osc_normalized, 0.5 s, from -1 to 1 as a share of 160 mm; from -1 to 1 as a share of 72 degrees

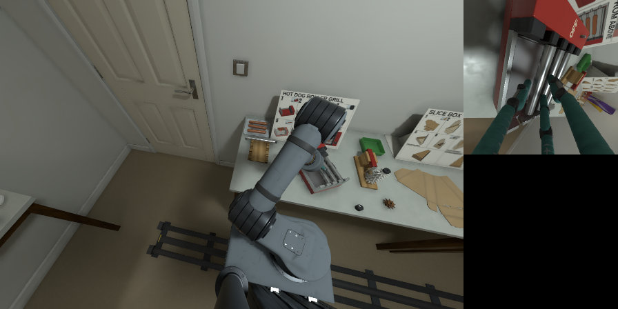R 473 -183 964, 31 -60 -74, 94 7 34, 44. Base. Camera 10 182 1672, 53 11 -84, 20 -98 0

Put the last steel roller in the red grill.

[0.145, 0.481, 0.142, 0.018, 0.026, 0.175, 0.32, 0.000, 0.000, 0.000]
